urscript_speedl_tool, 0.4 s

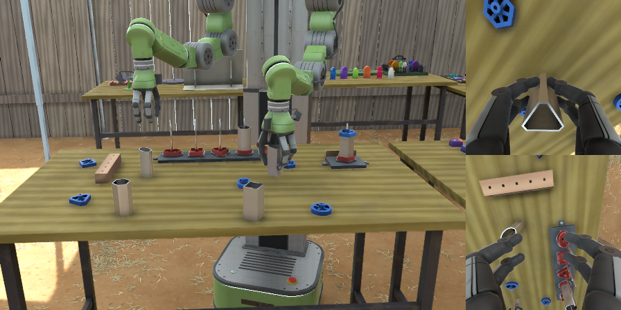R -272 316 1375, 1 100 1, 7 -1 100, 64, tips 18 -40 141, 18 40 141, -18 40 141, -18 -40 141. L 121 416 1211, -1 100 0, 63 0 -78, 9, tips 19 12 145, 18 -13 146, -18 -26 146, -18 26 146. Base. Camera 478, 0 31 95, 100 2 0

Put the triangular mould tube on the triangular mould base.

speedl(in_tool([0.186, -0.044, 0.086, 0.01, 0.00, 0.28]), a=5) # right
rq_move(126) # right
set_thumb([0.000, 0.000, 0.000]) # right
set_index([0.000, 0.000, 0.000]) # right
set_middle([0.000, 0.000, 0.000]) # right
set_ring([0.000, 0.000, 0.000]) # right
speedl(in_tool([0.059, -0.154, -0.122, -0.01, 0.00, 0.21]), a=5) # left
rq_move(255) # left
set_thumb([0.001, -0.014, -0.009]) # left
set_index([0.000, 0.021, -0.015]) # left
set_middle([0.000, 0.020, -0.011]) # left
set_ring([0.000, -0.024, -0.013]) # left
set_base([0.000, 0.000, 0.000])
